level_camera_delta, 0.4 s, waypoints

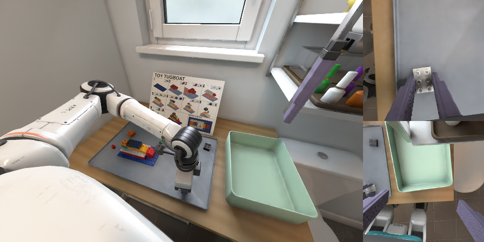R 281 151 161, 0 100 0, 85 0 -52, 128. L 14 493 198, 0 100 0, 16 0 99, 31. Base. Head 31 40. Camera 510, 0 64 77, 100 0 0

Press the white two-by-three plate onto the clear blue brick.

L395439578500507500488
